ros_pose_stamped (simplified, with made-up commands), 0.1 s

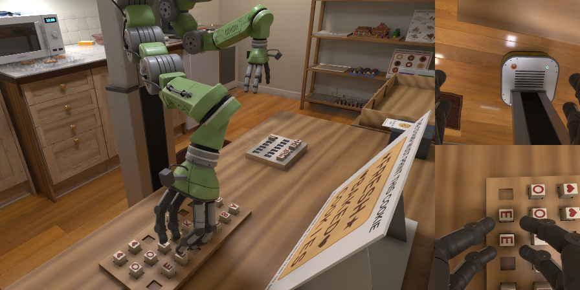R 503 -633 66, -8 -46 -88, -99 17 1, 25, tips 18 -20 147, 18 21 147, -18 21 147, -18 -20 147. L 343 180 127, 0 0 -100, 0 -100 0, 126, tips 18 74 147, 18 -74 147, -18 -74 147, -18 74 147. Base. Camera 773 -978 486, -42 78 -46, 89 46 -2
right_pose: {position: {x: 0.5028, y: -0.6332, z: 0.0661}, orientation: {x: 0.627, y: -0.741, z: 0.152, w: 0.185}}
right_gripper: {position: 0.0249}
right_thumb: {thumb_x: 0.0184, thumb_y: -0.0201, thumb_z: 0.1466}
right_index: {index_x: 0.0184, index_y: 0.0209, index_z: 0.1467}
right_middle: {middle_x: -0.0184, middle_y: 0.0207, middle_z: 0.1468}
right_ring: {ring_x: -0.0184, ring_y: -0.0204, ring_z: 0.1466}
left_pose: {position: {x: 0.3435, y: 0.1802, z: 0.1273}, orientation: {x: -1.000, y: 0.000, z: 0.001, w: 0.000}}
left_gripper: {position: 0.1261}
left_thumb: {thumb_x: 0.0184, thumb_y: 0.0740, thumb_z: 0.1466}
left_index: {index_x: 0.0184, index_y: -0.0741, index_z: 0.1465}
left_middle: {middle_x: -0.0184, middle_y: -0.0741, middle_z: 0.1465}
left_ring: {ring_x: -0.0184, ring_y: 0.0741, ring_z: 0.1465}
base: {forward: 0.0000, left: 0.0000, turn_left: 0.000}

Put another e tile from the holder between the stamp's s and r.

right_pose: {position: {x: 0.5013, y: -0.6467, z: 0.0594}, orientation: {x: 0.627, y: -0.740, z: 0.157, w: 0.185}}
right_thumb: {thumb_x: 0.0184, thumb_y: -0.0207, thumb_z: 0.1469}
right_index: {index_x: 0.0184, index_y: 0.0210, index_z: 0.1467}
right_middle: {middle_x: -0.0184, middle_y: 0.0209, middle_z: 0.1467}
right_ring: {ring_x: -0.0184, ring_y: -0.0200, ring_z: 0.1464}
left_pose: {position: {x: 0.3435, y: 0.1805, z: 0.1272}, orientation: {x: -1.000, y: 0.000, z: 0.000, w: 0.000}}
base: {forward: -0.0001, left: 0.0000, turn_left: 0.000}
